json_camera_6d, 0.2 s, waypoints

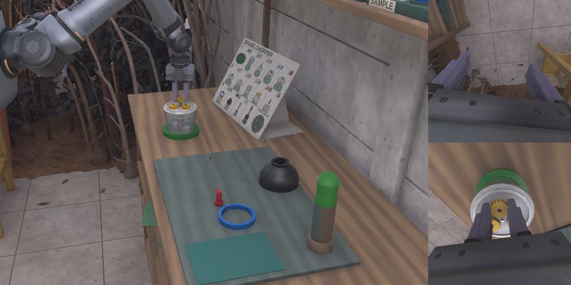R -120 -163 1644, 0 89 45, 100 4 -8, 28. L -667 -285 1859, 0 89 45, -100 -1 3, 94. Base. Camera 716, 0 -89 -45
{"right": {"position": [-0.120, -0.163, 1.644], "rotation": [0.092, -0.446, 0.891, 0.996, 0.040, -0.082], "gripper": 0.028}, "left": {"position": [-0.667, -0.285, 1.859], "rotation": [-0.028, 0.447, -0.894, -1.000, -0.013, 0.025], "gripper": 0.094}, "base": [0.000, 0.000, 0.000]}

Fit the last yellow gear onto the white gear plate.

{"right": {"position": [-0.120, -0.154, 1.649], "rotation": [0.104, -0.447, 0.888, 0.995, 0.046, -0.093], "gripper": 0.023}, "left": {"position": [-0.667, -0.285, 1.859], "rotation": [-0.028, 0.447, -0.894, -1.000, -0.013, 0.025], "gripper": 0.094}, "base": [0.000, 0.000, 0.000]}
